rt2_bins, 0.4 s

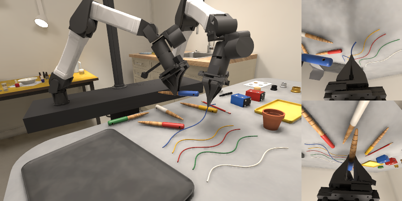R 351 123 104, 43 31 -85, -48 88 7, 15. L 481 175 85, 10 -43 -90, 85 51 -15, 0. Camera 899 -231 312, -86 38 -34, 43 90 -6

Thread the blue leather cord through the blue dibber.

0 130 144 132 141 118 179 221 126 122 139 130 149 175 255
